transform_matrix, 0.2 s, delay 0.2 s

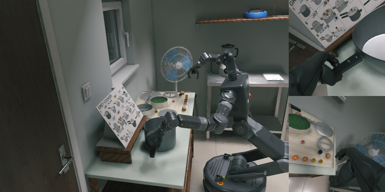R 459 -260 205, 0 0 -100, 99 -12 0, 63, tips 15 7 124, 24 86 125, 7 86 125, -10 41 65, -21 39 59. L 363 776 115, 2 1 -100, -96 -27 -2, 23, tips 15 -27 124, 24 -65 125, 6 -65 125, -10 -43 56, -22 -42 51. Base. Camera -188 1783 911, 47 -80 -38, -87 -48 -7
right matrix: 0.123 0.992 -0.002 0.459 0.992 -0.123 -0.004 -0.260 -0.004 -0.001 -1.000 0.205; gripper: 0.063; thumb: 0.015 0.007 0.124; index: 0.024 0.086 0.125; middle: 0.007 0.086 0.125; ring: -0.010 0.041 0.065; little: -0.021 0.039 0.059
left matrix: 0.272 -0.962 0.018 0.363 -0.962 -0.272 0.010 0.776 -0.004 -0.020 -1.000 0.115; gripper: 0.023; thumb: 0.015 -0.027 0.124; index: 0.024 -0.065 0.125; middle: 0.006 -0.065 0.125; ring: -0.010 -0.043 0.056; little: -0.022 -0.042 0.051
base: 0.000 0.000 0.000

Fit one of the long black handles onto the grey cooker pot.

right matrix: 0.123 0.992 -0.002 0.459 0.992 -0.123 -0.003 -0.260 -0.004 -0.002 -1.000 0.205; thumb: 0.015 0.008 0.124; middle: 0.006 0.086 0.125
left matrix: 0.272 -0.962 0.018 0.363 -0.962 -0.272 0.010 0.776 -0.005 -0.020 -1.000 0.115; gripper: 0.030; thumb: 0.015 -0.024 0.124; index: 0.024 -0.069 0.125; middle: 0.006 -0.069 0.125; ring: -0.011 -0.043 0.056; little: -0.021 -0.041 0.051
